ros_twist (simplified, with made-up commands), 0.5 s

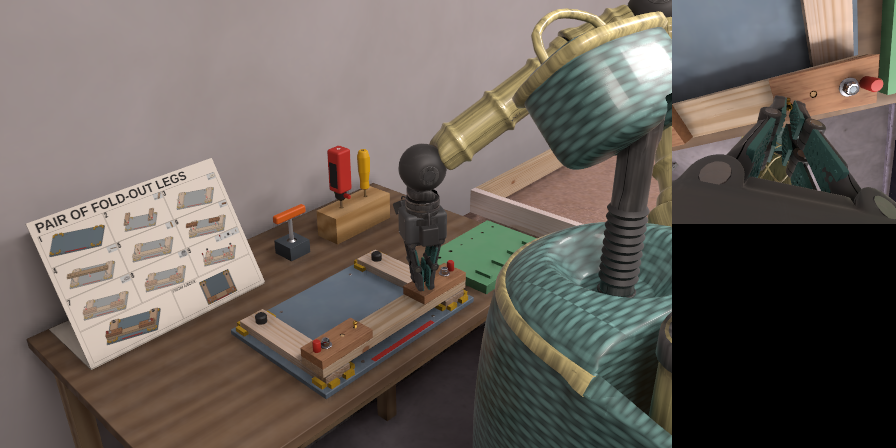R 556 -98 108, 0 0 -100, -33 -95 0, 8. Camera -418 644 862, 77 -44 -46, -52 -85 -5

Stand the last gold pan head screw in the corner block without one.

twist: {linear: {x: -0.001, y: 0.001, z: -0.023}, angular: {x: 0.00, y: 0.00, z: 0.00}}
gripper: {position: 0.005}
